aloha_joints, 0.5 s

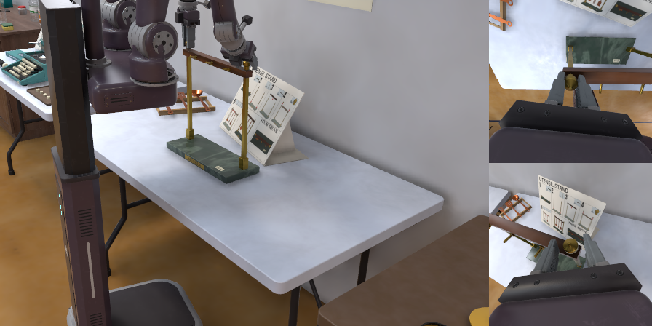R joints -12 4 37 127 140 41 10, 414 -15 1160, 55 55 -62, 71 -71 0, 48. L joints 23 6 16 124 0 33 162, 329 302 1161, 0 0 -100, 9 -100 0, 24. Torso joints 877. Base. Camera -327 -1590 1622, 39 82 -42, 91 -42 3
[0.401, 0.111, 0.287, 2.157, 0.005, 0.583, 2.831, 0.26, -0.213, 0.072, 0.640, 2.208, 2.443, 0.720, 0.177, 0.51, 0.877, 0.000, 0.000, 0.000]

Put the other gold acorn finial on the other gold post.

[0.401, 0.114, 0.289, 2.156, 0.005, 0.580, 2.832, 0.00, -0.189, 0.027, 0.515, 2.237, 2.199, 0.603, 0.252, 0.51, 0.877, 0.000, 0.000, 0.000]
